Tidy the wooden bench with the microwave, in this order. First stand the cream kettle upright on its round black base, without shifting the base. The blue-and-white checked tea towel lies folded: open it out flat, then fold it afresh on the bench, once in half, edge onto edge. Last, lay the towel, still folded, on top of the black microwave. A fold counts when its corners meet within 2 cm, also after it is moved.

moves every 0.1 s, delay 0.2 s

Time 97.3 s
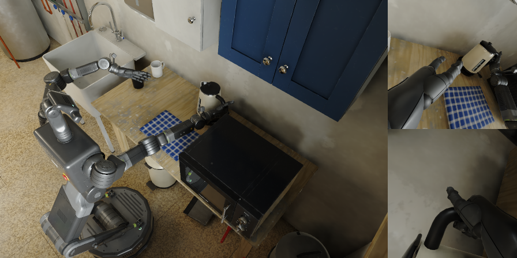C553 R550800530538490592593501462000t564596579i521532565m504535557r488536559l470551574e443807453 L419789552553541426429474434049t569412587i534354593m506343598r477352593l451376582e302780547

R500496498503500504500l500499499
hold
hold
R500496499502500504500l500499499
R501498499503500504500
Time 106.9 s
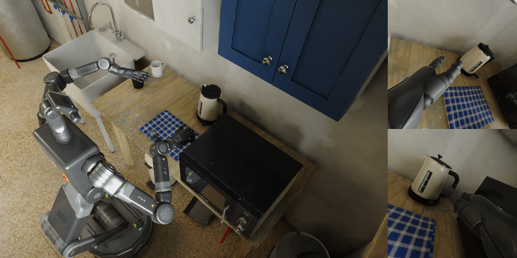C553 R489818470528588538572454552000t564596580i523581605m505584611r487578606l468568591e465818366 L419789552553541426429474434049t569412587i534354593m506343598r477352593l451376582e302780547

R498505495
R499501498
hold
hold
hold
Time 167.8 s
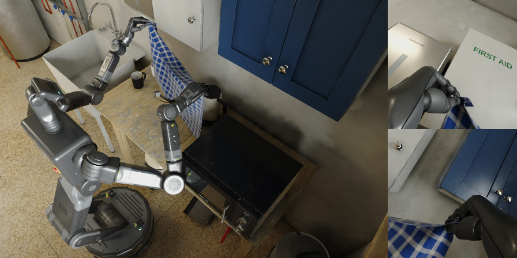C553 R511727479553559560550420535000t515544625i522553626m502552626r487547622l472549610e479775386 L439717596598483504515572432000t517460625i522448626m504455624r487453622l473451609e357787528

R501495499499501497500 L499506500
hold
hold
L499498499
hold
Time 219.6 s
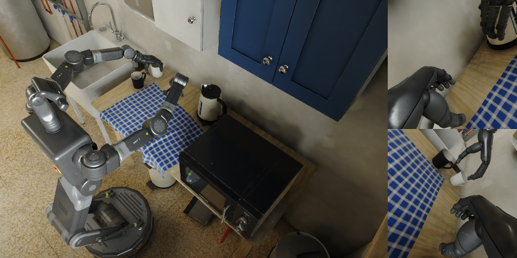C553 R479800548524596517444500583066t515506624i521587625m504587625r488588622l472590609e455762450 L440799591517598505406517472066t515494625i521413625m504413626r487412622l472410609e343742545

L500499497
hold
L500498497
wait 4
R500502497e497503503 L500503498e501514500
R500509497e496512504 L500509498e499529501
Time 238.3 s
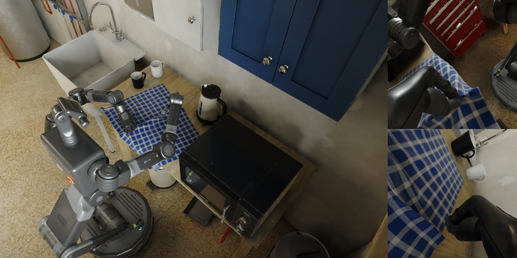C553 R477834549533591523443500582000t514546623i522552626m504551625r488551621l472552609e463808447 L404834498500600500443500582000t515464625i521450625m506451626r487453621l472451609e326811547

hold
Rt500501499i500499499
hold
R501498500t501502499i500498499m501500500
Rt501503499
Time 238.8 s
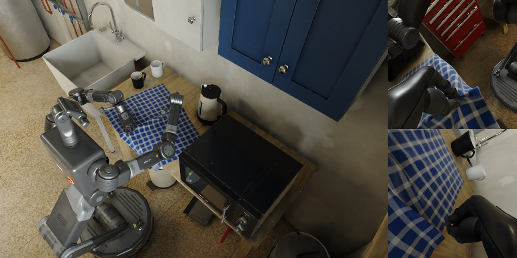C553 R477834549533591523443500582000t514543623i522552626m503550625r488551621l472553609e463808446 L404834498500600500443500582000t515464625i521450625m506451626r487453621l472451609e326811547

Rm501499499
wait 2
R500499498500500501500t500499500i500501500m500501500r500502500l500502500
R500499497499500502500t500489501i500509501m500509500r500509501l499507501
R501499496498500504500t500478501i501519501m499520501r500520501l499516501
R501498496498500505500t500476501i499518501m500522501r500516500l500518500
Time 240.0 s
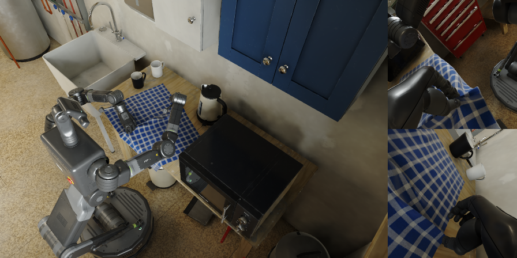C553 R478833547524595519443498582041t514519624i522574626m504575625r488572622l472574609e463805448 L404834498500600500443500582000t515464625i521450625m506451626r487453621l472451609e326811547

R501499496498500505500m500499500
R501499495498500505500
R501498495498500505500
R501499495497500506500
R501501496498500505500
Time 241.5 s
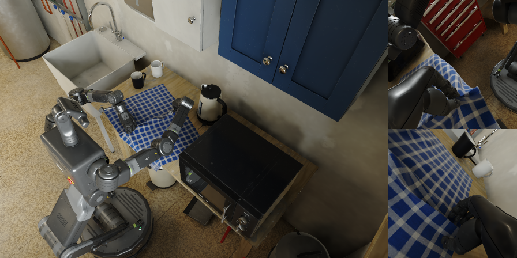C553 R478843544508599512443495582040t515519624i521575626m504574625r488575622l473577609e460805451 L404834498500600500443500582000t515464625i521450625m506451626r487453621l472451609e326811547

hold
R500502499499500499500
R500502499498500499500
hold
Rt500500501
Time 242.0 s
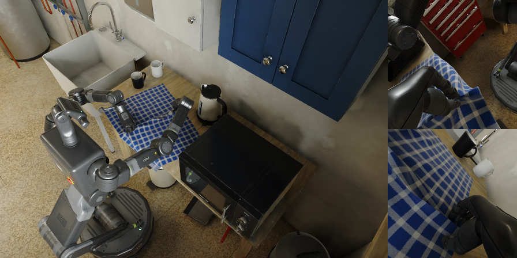C553 R478843544510599511443496582040t515519624i521575626m504574625r488575622l473577609e460805451 L404834498500600500443500582000t515464625i521450625m506451626r487453621l472451609e326811547

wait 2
Rt500499500
Rt500506500i500494500m500495500r500495500l500494500
hold
Ri500494500m500495500r500495500l500494500
R499502499501500501500t500506500i500494500m500495500r500495500l500495500
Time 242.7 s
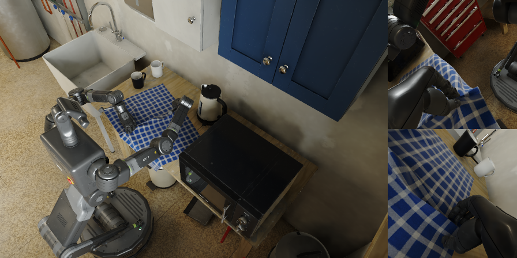C553 R478843544510599510443497582036t515521625i521572626m504572625r488573622l473574609e460804451 L404834498500600500443500582000t515464625i521450625m506451626r487453621l472451609e326811547

R499502499502500501500t501506500i500494500m500495500r500495500l500495500
Rt501507500i500494500m500495500r500495500l500495500 L500499499
R500502499501500501500t501508499i500494500m500495500r500495500l500496500
R500503499501500502500t501508499i500494500m500495500r500495500l500495500
R499503499502500502500t501508499i500494500m500495500r500495500l500496500
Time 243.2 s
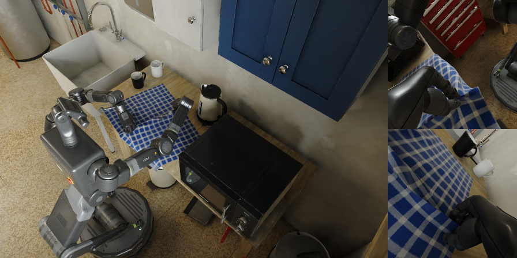C553 R478843544509599511443496582021t514527625i521562626m504563625r488564622l472565609e460805451 L404834498500600500443500582000t515464625i521450625m506451626r487453621l472451609e326811547

R499502498i500493500m500495500r500494500l500496500
R500502498502500502500t501506500i500493500m500495500r500494500l500496500
R500502499503500502500t502506500i500493499m500495500r500494500l500496500
R500502499503500502500t501506500i500492498m500495500r500494500l500496500
R499503498503500502500t501507500m500494500r500494500l500495500
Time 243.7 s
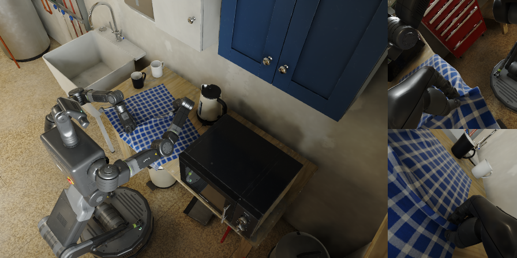C553 R478843544507599514443493582007t514533625i521553626m504556625r488556622l472559609e461806450 L404834498500600500443500582000t515464625i521450625m506451626r487453621l472451609e326811547

Rt501507500m500494500r500494500l500495500
R500503499501500501500t501509499m500494499r500495499l500495500
R500504499501500501500t502513496i499494498m501496498l500495500
Rt504527489i498486494m501492495
Rt506539481i497480490m501489494
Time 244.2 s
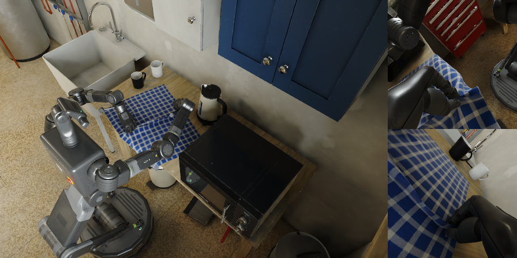C553 R478843544505598517443489582000t513536626i521550625m503551627r487548622l472552609e461808449 L404834498500600500443500582000t515464625i521450625m506451626r487453621l472451609e326811547

Rt507542478i497478489m501488493l501499500
Rt506540479
Rm503491495
hold
Rm503490495
hold
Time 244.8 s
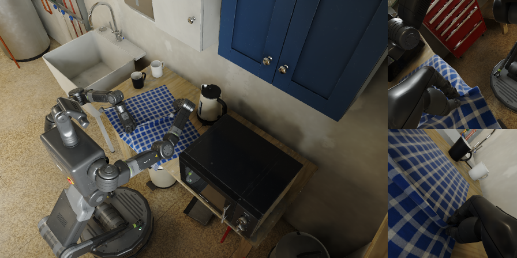C553 R478843544505598518443488582000t514539625i522549625m503549625r487547621l473549609e461808448 L404834498500600500443500582000t515464625i521450625m506451626r487453621l472451609e326811547

hold
hold
hold
hold
hold
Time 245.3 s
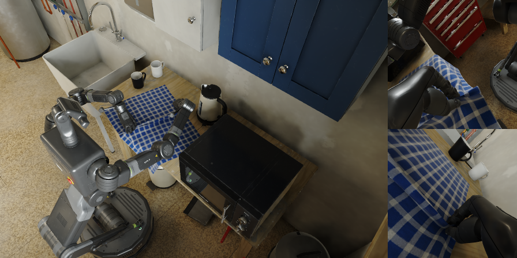C553 R478843545505598518443488582000t514539625i522549625m505550626r487547621l473549609e461808448 L404834498500600500443500582000t515464625i521450625m506451626r487453621l472451609e326811547

hold
hold
hold
hold
hold
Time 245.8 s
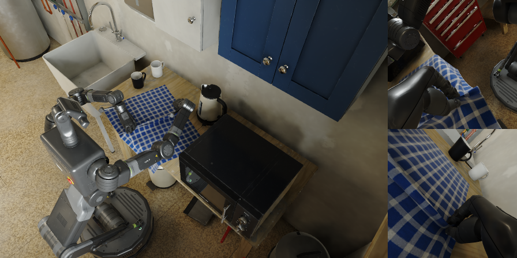C553 R478843545505598518443488582000t514539625i522549625m505550626r487547621l473549609e461808448 L404834498500600500443500582000t515464625i521450625m506451626r487453621l472451609e326811547

hold
R499500498
R499497498
R500493498500500499500
R500488498500500496500t505536482i497480490m499490494
R498485498501500493500t504528488i497484493m499492496
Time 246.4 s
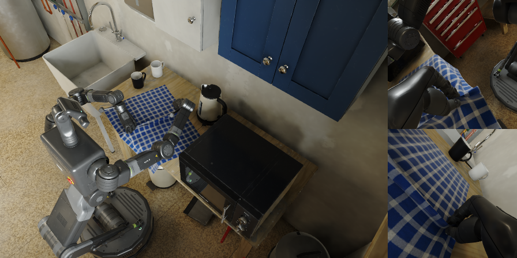C553 R478843544505598518443488582000t514539625i522549625m506550626r487547621l473549609e461808448 L404834498500600500443500582000t515464625i521450625m506451626r487453621l472451609e326811547

R498485499501501490500t503520492i498488495m500494497
R498486499501501489500
R498487499501501489500
R498489498501500490500
R498492499501500493500
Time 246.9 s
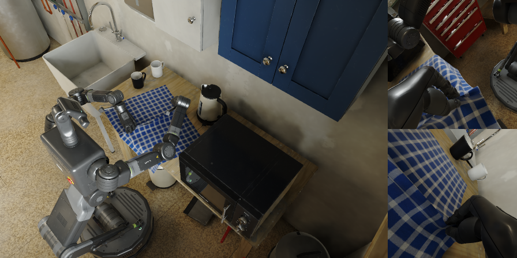C553 R478836544520596519443496582000t514539625i522549625m504550626r487547621l473549609e463809446 L404834498500600500443500582000t515464625i521450625m506451626r487453621l472451609e326811547

R499495499500500496500
hold
hold
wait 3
R500495499e500495499 L500496499e500498499
R500488498501500500500e497489500 L500489499e500494497
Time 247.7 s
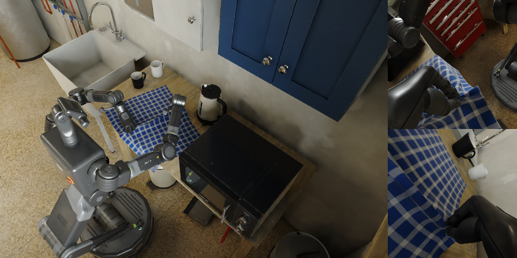C553 R478834544528594519443500582000t514539625i522549625m504550626r487547621l473549609e464809445 L404834498500600500443500582000t515464625i521450625m506451626r487453621l472451609e326811547

R500479498e494482501 L499481498e500488494
R499474498e491477502 L499475498501500499500e500483494
R499471499500500499500e491473504 L500472498e502480495
R500474499e492474503 L500474499e501480495
R500477499e492475502 L500477500e500480495
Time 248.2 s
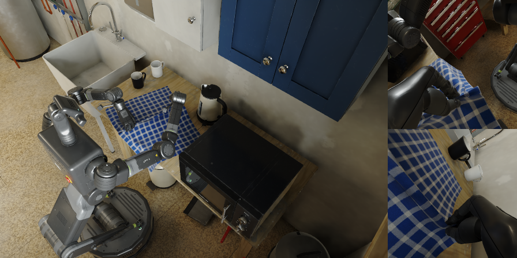C553 R478825544528594520443500582000t514539625i522549625m504550626r487547621l473549609e461799445 L404826498501600500443500582000t515464625i521450625m506451626r487453621l472451609e326804545

R500480499e493476502 L500479499e499480495
R500479499e493476502 L500478499e500480496
R500479499e494476502 L500478499e500481496
R500479499e494476502 L500479499e500481496
R500479499e494476502 L500479498e500481496
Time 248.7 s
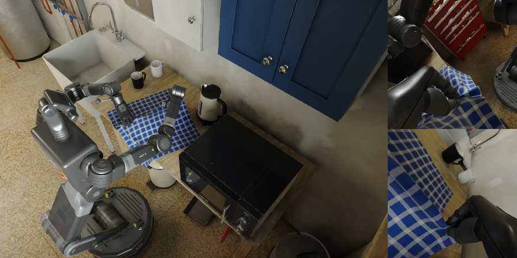C553 R478814544529594520443500582000t514539625i522549625m504550626r487547621l473549609e458787446 L404814498501600500443500582000t515464625i521450625m506451626r487453621l472451609e326794543

R500478498e494476502 L500478499500500501500e500480496
R500478498e494476502 L500477499e501480497
R500480498e494477502 L500480499e500481496
R500485499500500501500e495481502 L500485498e499486496
R499492499e496490503
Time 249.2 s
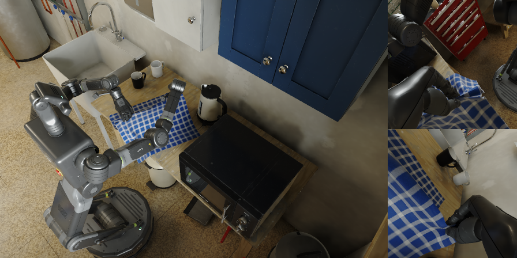C553 R478803544529594520443500582000t514539625i522549625m504550626r487547621l473549609e455775447 L404803498500600500443500582000t515464625i521450625m506451626r487453621l472451609e326784541

R499498499500500500500
hold
L499497499
R500497498
hold
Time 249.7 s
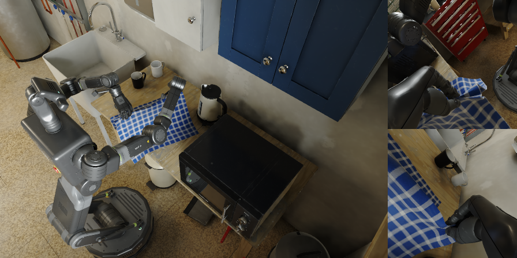C553 R478801545528594519443500582000t514539625i522549625m504550626r487547621l473549609e454773447 L404801498500600500443500582000t515464625i521450625m506451626r487453621l472451609e326782540

hold
hold
hold
hold
L500499498
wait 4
R500496498 L500496498
R500493498 L499493498501500499500
R500488499500501500500 L499488498503501498500
R499484499 L499484498505501498500
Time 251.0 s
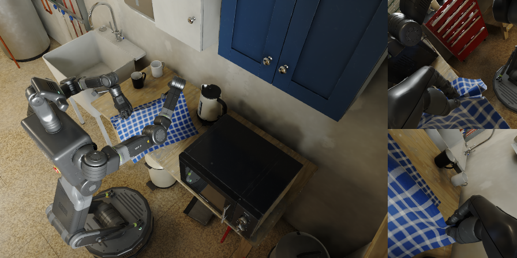C553 R478800544528594519443500582000t514539625i522549625m504550626r487547621l473549609e454773447 L404800498500600500443500582000t515464625i521450625m506451626r487453621l472451609e326782540

R499479498501501501500 L499480498506501497500
R500475498 L499476497508502497500
R500472498501502501500 L498472497509503496500
R500468498501502501500 L498469497510503496500
R500466497502503501500 L496467499512504496500
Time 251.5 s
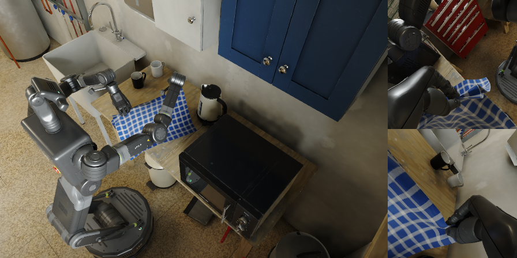C553 R478791544528594520444499583000t514539625i522549625m504550626r487547621l473549609e455768448 L404791498505599511445494583000t515464625i521450625m506451626r487453621l472451609e330775543

R501465496502504501500 L496466501513505497500
R502468495502505501500 L496468503513506497500
R502468495502505502500 L495470505513507498500
R502473494502506503500 L495473508514508499500
R503475493502507503500 L495476510514509500500
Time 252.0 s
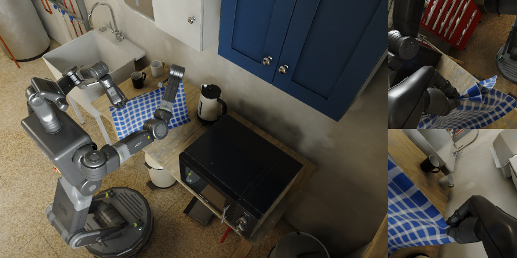C553 R479776544527594521449496586000t514539625i522549625m504550626r487547621l473549609e457763448 L403776500512595528451481585000t515464625i521451625m506451626r487453621l472451609e335766545

R505481492503509503500 L495481514514510501500e499477504
R506484492503510503500 L495485519513511502500e492473504
R507488492503510504500 L496489522513511502500e487474504
R507490492503511504500 L497491524513511502500e484476504
R508493492504512504500 L498494527513512503500e484477503
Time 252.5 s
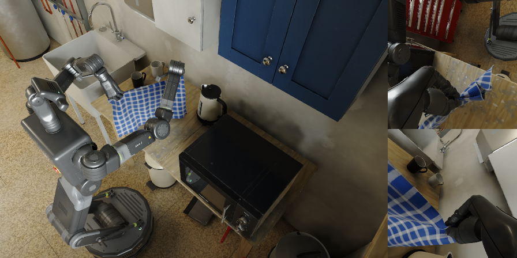C553 R481765541525594521462490592000t514539625i522549625m504550626r487547621l473549609e459761447 L401766507518586547465461585000t515464625i521451625m506451626r487453621l472451609e336753547

R509495492504512505500 L499496530512512503500e485481501
R510496492504513505500 L501497531511513503500
R509498492504513505500 L503499532511513503500
R509499492504513504500 L504500534511512504500e492492500
R510499492504514504500 L506500534511512504500e493490500
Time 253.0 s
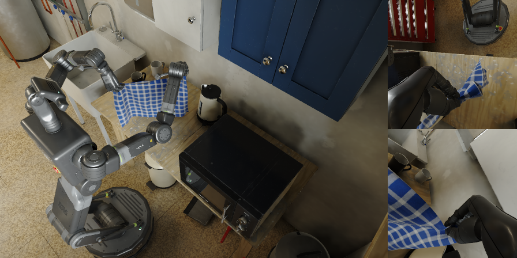C553 R485762537522595522483481597000t514539625i522549625m504549626r487547621l473549609e461764443 L400763523526576560485442580000t515464625i521451625m506451626r487453621l472451609e328743548

R509499492505514504500e506508490 L508499534510512503500e495494499
R508498492505514504500e510504485 L509499534509511503500
R508500491505513504500e511503485 L511500535508511503500
R508499492505513504500e509502487 L513499536508511503500
R507499492505513503500e506504490 L515499536508510503500
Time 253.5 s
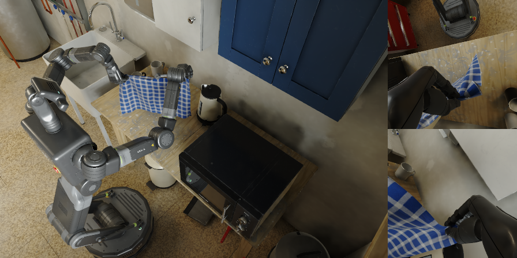C553 R490762534520595524508473596000t514539625i522549625m504549626r487547621l473549609e464769438 L404763541535567566505429570000t515464625i521450625m506451626r487453621l472451609e326741548

R506498492505513502500 L517499535507510503500
R505499492505514502500 L518498534506510502500
R504499493505514503500 L519499534506510502500
R503499493505514502500 L520499535506510503500
R502499493505513502500 L521499533505510503500
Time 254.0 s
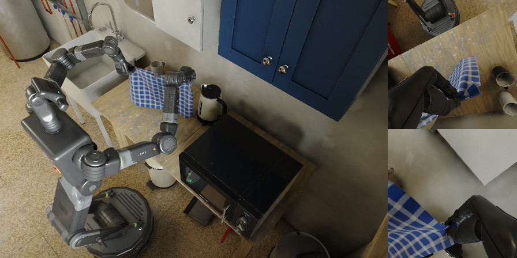C553 R493762531522594528532466589000t515539625i522549625m504549626r487547621l473549609e467772433 L413763560544561566520422559000t515464625i521450625m506451626r487453621l472451609e330740547

R501499493504513501500 L521498530504509502500
R500498493504512501500 L519498528504508502500
R499499494504510500500 L517498524504507502500
R499499495503509500500 L515498520503507501500
R500499496502508500500 L513499515502506501500
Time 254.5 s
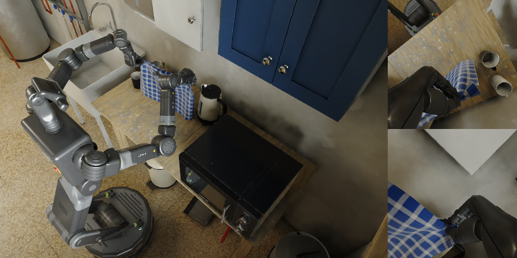C553 R495762528526592531554460574000t515539625i522550625m504549626r487547621l473549609e465777433 L424763579552558562534419548000t515464625i521450625m506451626r487453621l472451609e341739545

R499499497502506501500 L511499513502504501500
R499499497501504501500 L507499509502503501500
R500499497501503500500 L505498505
L502498502
hold
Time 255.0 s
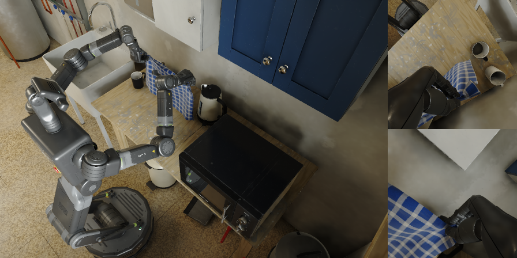C553 R495763527528591531561458567000t515539625i522550625m504549626r487547621l473549609e464778433 L430763586556558560539418542000t515464625i521450625m506451626r487453621l472451609e347738543

R499498499
hold
hold
hold
hold
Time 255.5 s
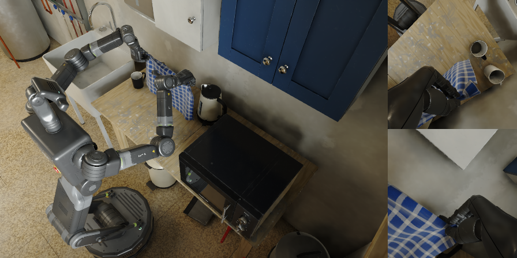C553 R495762527529591531562458566000t515539625i522550625m504549626r487547621l473549609e464778433 L431763587556557560539418542000t515464625i521450625m506451626r487453621l472451609e348737543

R499499498 L499498498
hold
hold
hold
hold
